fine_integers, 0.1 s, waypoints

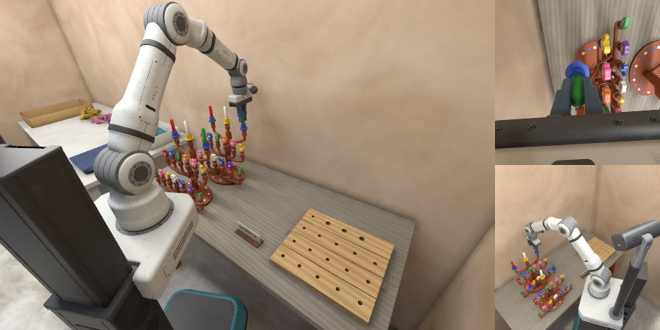R 624 -185 301, 1 -1 -100, -89 46 -1, 15. Base. Camera -350 -426 667, 82 20 -53, 19 -98 -8
62364,-18478,30097,-16311,26828,-176,1505,0,0,0

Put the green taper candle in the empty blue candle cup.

62376,-18467,30140,-16303,26819,-177,3105,88,-1,3
